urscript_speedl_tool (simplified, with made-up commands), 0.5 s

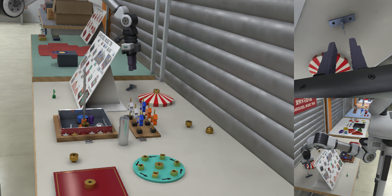R -42 399 1657, 13 99 -6, 42 0 91, 24. Base. Camera 509, 2 31 95, 100 -7 0

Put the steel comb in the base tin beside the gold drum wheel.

speedl(in_tool([0.006, -0.003, 0.062, 0.00, 0.00, 0.02]), a=5)
rq_move(200)
set_base([0.000, 0.000, 0.000])
